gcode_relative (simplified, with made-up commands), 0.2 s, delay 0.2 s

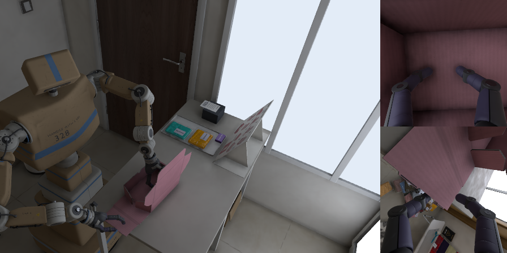R 501 -191 16, 54 50 -68, 50 46 73, 44, tips 0 -30 146, 0 30 147. L 521 102 19, 30 -4 -95, -13 -99 0, 42, tips 0 31 146, 0 -28 146. Base. Camera 1019 -741 1297, -29 69 -66, 88 47 10

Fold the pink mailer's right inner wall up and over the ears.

T1 G91 G1 X0.7 Y4.9 Z14.2 A0.0 B0.0 C0.0 S44.2
T2 G91 G1 X0.0 Y0.0 Z0.0 A0.0 B0.0 C0.0 S87.9
T2 M100 (thumb) 0.0 -0.9 -0.5
T2 M100 (index) 0.0 -1.7 -0.8
